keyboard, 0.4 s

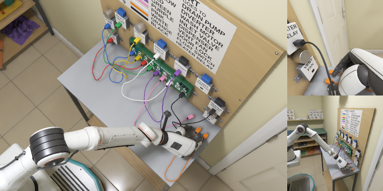R 215 1329 366, 46 71 53, 73 4 -69, 15, tips 21 41 177, 24 92 178, 7 62 106, -14 57 94, -30 55 84. Base. Camera 1368, -1 92 38, 100 1 0

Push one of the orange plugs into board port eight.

> d6 f4 w5
